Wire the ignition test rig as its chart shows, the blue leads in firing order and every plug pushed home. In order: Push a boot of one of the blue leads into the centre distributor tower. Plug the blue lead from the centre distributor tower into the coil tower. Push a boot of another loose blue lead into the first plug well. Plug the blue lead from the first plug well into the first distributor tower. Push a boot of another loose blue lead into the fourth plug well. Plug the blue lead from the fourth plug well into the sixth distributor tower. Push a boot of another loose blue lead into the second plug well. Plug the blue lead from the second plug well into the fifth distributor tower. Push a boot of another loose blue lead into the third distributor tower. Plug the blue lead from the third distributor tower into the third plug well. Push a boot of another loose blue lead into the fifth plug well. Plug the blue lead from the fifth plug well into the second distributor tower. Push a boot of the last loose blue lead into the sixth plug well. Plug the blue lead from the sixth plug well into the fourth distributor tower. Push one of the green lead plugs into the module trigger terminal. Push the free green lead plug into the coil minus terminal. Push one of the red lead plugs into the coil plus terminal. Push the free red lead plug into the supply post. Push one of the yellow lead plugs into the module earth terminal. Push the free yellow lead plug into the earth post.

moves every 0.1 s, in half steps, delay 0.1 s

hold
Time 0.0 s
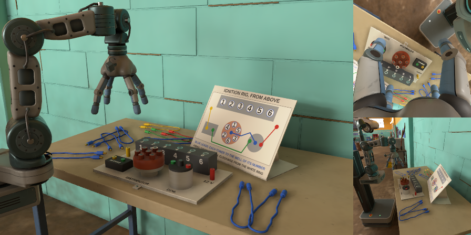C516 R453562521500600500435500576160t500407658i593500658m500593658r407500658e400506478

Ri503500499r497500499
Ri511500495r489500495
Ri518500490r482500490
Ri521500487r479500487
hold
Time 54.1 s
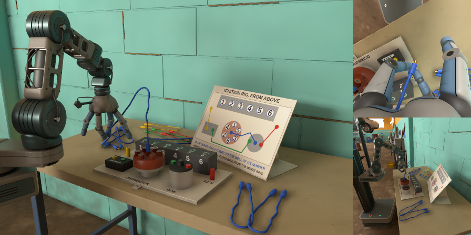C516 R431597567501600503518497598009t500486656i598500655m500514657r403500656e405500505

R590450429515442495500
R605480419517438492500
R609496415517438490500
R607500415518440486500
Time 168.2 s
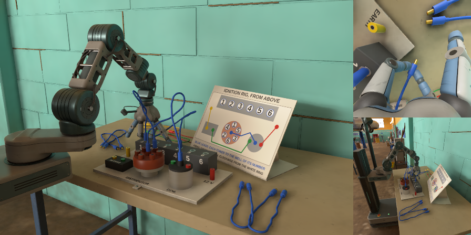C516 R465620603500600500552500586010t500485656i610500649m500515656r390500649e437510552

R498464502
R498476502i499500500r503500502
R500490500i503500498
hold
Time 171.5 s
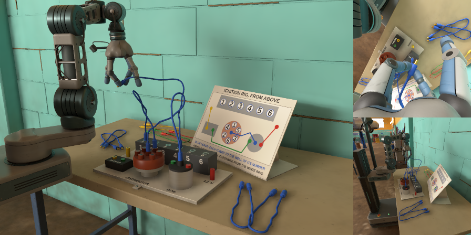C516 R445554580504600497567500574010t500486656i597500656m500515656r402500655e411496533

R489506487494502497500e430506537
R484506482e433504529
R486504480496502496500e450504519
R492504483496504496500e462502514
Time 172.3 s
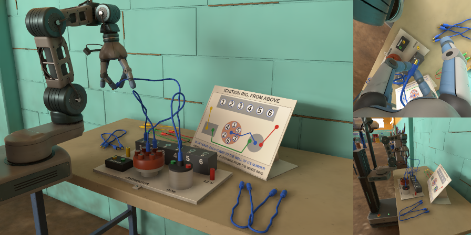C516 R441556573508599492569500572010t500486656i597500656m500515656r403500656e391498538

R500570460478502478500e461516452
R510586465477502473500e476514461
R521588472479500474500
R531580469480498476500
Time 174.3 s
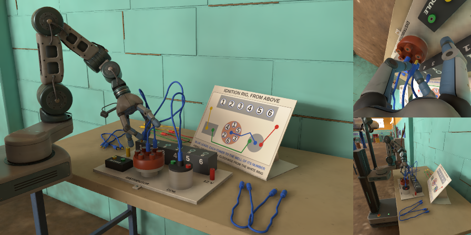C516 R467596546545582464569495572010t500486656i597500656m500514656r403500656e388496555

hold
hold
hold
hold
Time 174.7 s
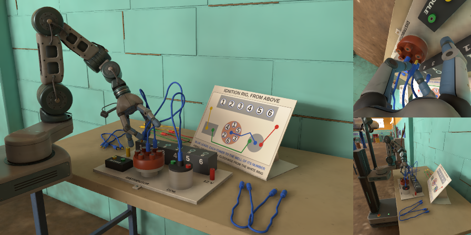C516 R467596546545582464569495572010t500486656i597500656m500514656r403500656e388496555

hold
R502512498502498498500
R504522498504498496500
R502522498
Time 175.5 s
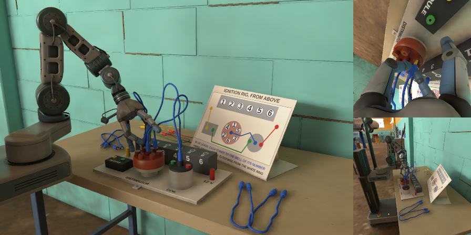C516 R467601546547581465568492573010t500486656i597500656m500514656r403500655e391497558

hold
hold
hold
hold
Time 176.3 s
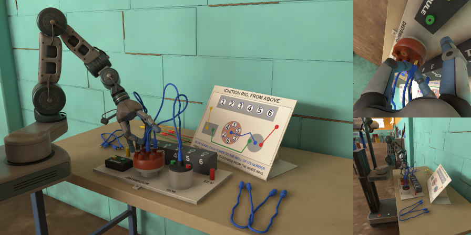C516 R467604546547581466568492573008t500487655i597500656m500514656r403500655e392497560

R502518500e513506509
R500516498e511504507
hold
hold
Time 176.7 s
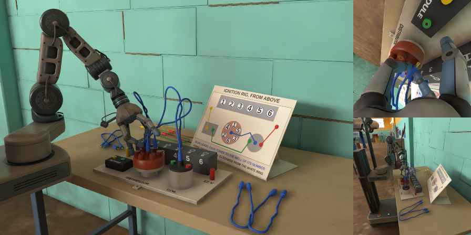C516 R467605546548581466568491573008t500487655i597500656m500514656r403500655e393498561

hold
R500506500
R500498500
R502498498
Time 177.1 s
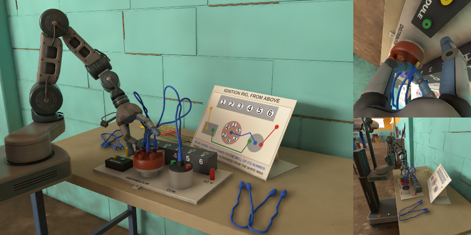C516 R467605546547581466568491573009t500487655i597500656m500515656r403500655e392498561

hold
hold
R502500498500500500500
Rt500518489m500471480
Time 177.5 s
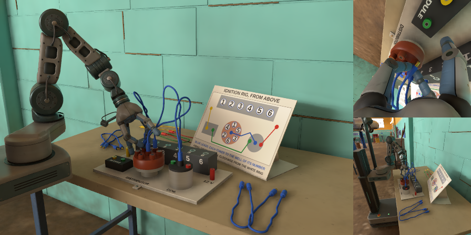C516 R467605546547582466568492573009t500487655i597500656m500515656r403500655e392498561

Rt500512493i499500500m500478487r501500501
Rt500508496m500485492
R502496498498502504500t500505498m500489495
R500490498493502505500t500504499m500492496
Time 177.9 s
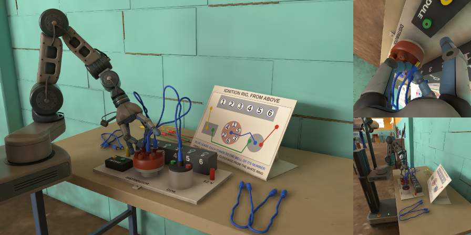C516 R467604546546582466568492573010t500486656i596500656m500515656r403500656e392498561

R502488500491504507500t500503499i501500500m500494497r499500500e501506512
R500490502491504507500t500502499i504500498m500495498r497500499e502508516
Rt500502499i507500497m500497498r494500497
R500498500498500502500i509500495m500497499r492500495
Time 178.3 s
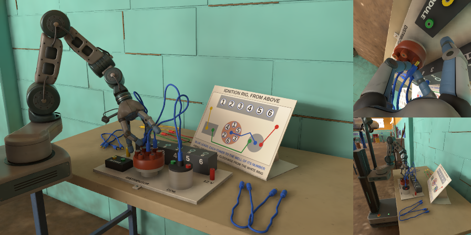C516 R467602546541582460570499571012t500485657i599500655m500515657r401500655e392499563

Rt500502500i510500495m500498499r490500494
Rt500501500i509500495r491500494
Ri508500495m500498499r492500495
Ri506500496r493500496
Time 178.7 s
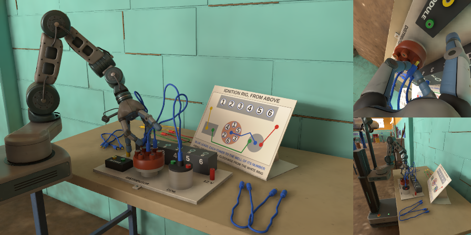C516 R467602546541582460570500572013t500484657i609500650m500516657r392500649e392499563

Ri505500496r494500497
Rt500505498i504500497m500492497r496500497
Rt500512493i501500500m500481490r501500500
Rt500520488i495500503m500470481r501500501
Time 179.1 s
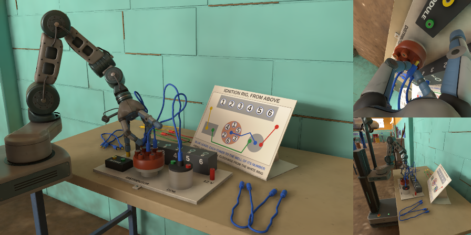C516 R467602546541582460570500572011t500485657i615500646m500515657r385500646e392499563

Rt500522486i493500505m500468477r504500503
Rr507500505
Ri493500504r506500504
Ri493500504
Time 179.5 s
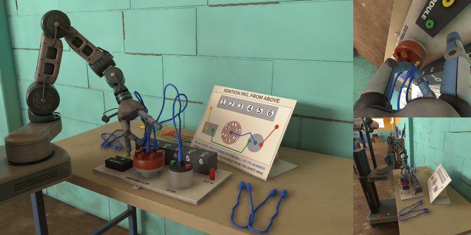C516 R467602546541582460570500572009t500486656i608500650m500514656r391500650e392499563

Rr503500502
R500502500i494500503r504500502
R500506500
R500512500i495500502r503500502
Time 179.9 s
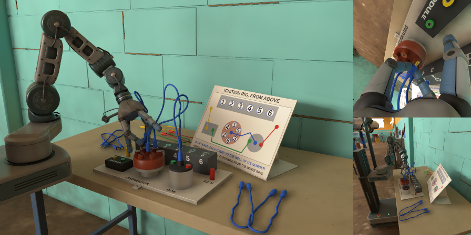C516 R467603546541582460570500572009t500486656i601500654m500514656r394500652e393499563

R500514500r504500502
R502514500
R502516500
R502516498r503500502
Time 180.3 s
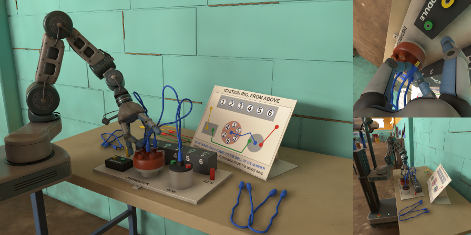C516 R467605546541582460570500571009t500486656i598500655m500514656r397500653e395499564

Rm500469478r504500502
hold
R500514500r502500501
Rr502500501
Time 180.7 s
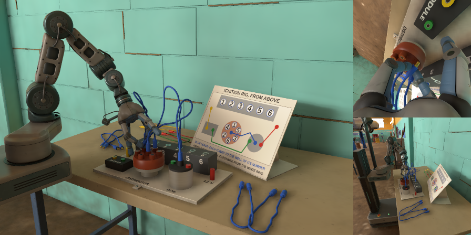C516 R467605546542581460570500571008t500486656i598500655m500514656r400500655e395499564

hold
R502516500
R502520500
hold
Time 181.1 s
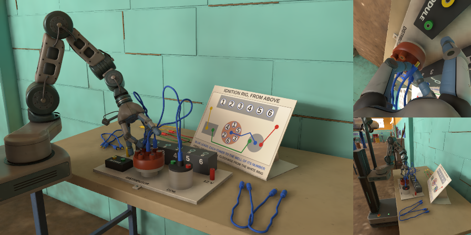C516 R467605546542581460570499571008t500486656i598500655m500514656r400500655e395500564

R500520500
R500520500
hold
hold
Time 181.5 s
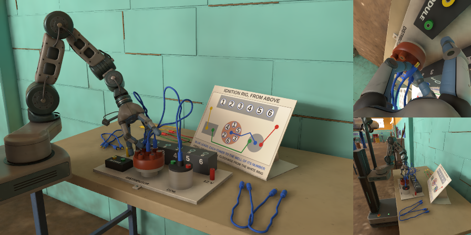C516 R467605546542581460570499571008t500486656i598500655m500514656r400500655e395500564

hold
R498520500500500496500
R498520500501500492500
R500518502497500506500
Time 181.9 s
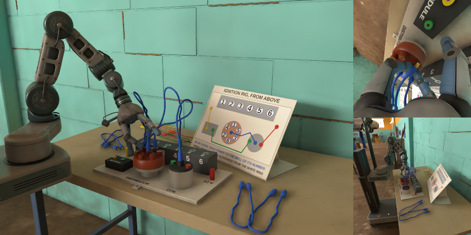C516 R467605546545579460570496571008t500486655i598500655m500514656r400500655e394500565

R502518502496500522500e523510508
R502518502501500514500
R498518502504498498500
hold
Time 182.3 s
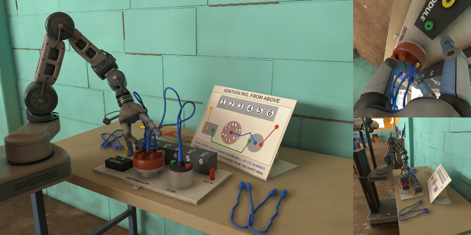C516 R467605546541582459570500571008t500486656i598500655m500514655r400500655e395500565

hold
hold
hold
R500508502
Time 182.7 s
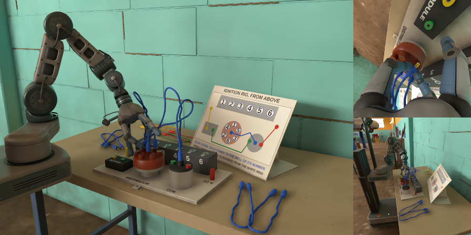C516 R467605546542581460570499571008t500486656i598500655m500514655r400500655e395500565

R498498502
R500498500
hold
hold
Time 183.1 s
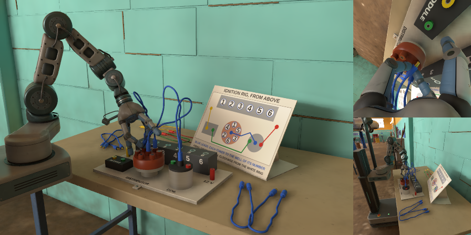C516 R467605546541582460570500572009t500486656i598500655m500514656r401500655e394500564

hold
hold
R500500500t500516491i499500501m500476485r502500500
Rt500511495m500483491
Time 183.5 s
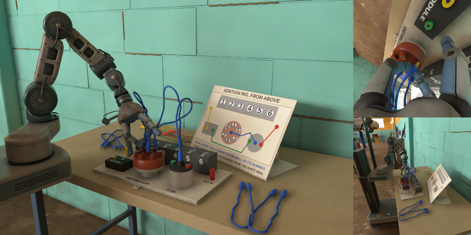C516 R467605546541582460570500572009t500486656i598500655m500514656r401500655e394500564

R500496500t500508497m500487494r502500501
R500490500t500506498m500490496
R502488500t500505498m500493496
R502488500t500504498i502500499m500494497r498500499
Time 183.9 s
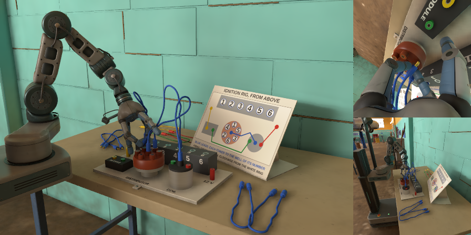C516 R467603546541582460570500572011t500485657i597500656m500515657r403500656e392499564

Rt500503499i505500497m500495498r495500497
Rt500502499i508500496m500496498r492500496
Ri510500495r490500495
R500500500t500502499i510500495m500497498r490500495
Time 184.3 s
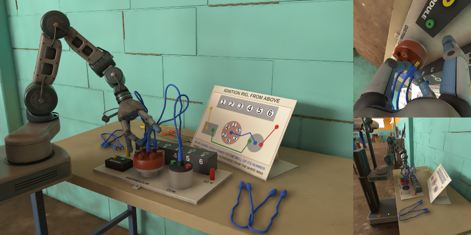C516 R467602546541582460570500572012t500485657i604500653m500516657r396500653e392499563

Ri508500495m500497499r492500495
Rt500504498i507500495m500494497r493500495
Rt500511494i505500496m500483491r494500495
Rt500519489i499500500m500472482r496500497
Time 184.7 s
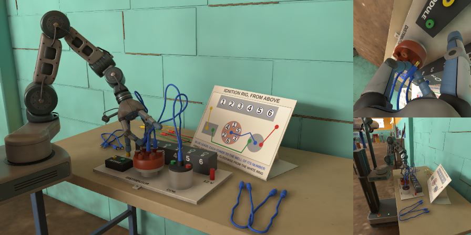C516 R467602546541582460570500572011t500485657i613500647m500515657r387500647e392499563

Rt500522486i494500504m500467477r501500500
Rt500521487i493500505r507500505
Ri493500504
Ri493500504r507500505
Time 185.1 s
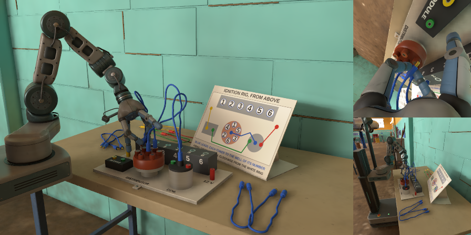C516 R467602546541582460570500572009t500487656i607500651m500515656r390500649e392499563

Rr505500503
Ri494500503
R500504500
R500510500i495500502r503500501
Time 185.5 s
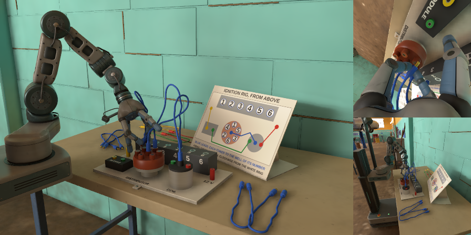C516 R467602546541582460570500572009t500487656i600500654m500515656r395500652e392499563

R500514500r504500502
R500516500
R500514500r505500503
R500514500
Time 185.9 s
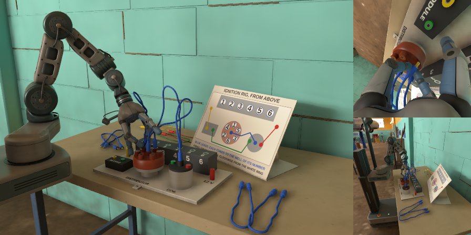C516 R467605546541582460570500572009t500487656i597500656m500514656r398500654e394500564

R500514500
hold
hold
Rr501500500
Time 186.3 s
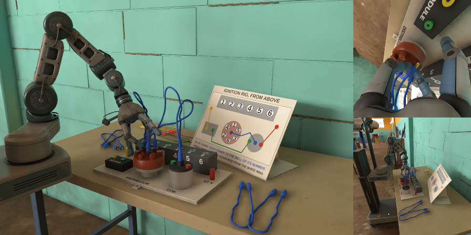C516 R467605546542581460570500572009t500487656i597500656m500514656r400500655e394500564

R498514500
R498518500
R500520500r503500501
hold
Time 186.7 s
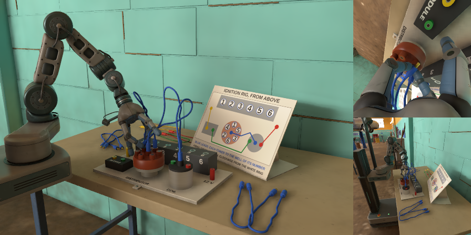C516 R467605546542581460570499572008t500487656i597500656m500514656r400500655e394500564

hold
hold
R498518502500500496500
R496518502501500492500
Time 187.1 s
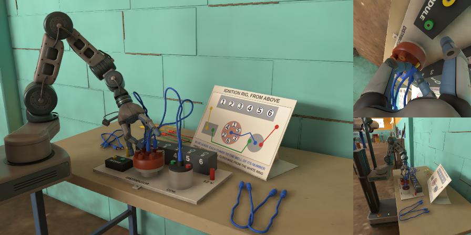C516 R467605546543581460570498571008t500487656i597500656m500514656r402500655e394500565

R498518502497500506500e509512509
R502518502496500522500
R500518502499500514500
R498518500504500500500
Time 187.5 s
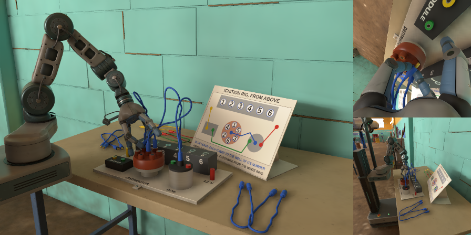C516 R467606546539582458570503571008t500487655i597500656m500514656r402500655e395501565

R496516500504498496500
R498510498502500498500m500474481
hold
hold
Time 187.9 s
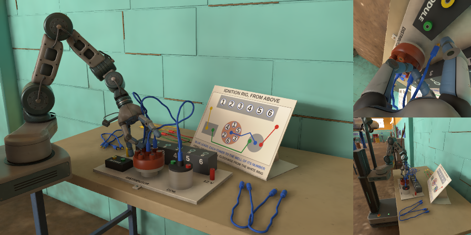C516 R467606546542582460570500571001t500490654i597500656m500510654r402500655e394501565

hold
hold
hold
hold
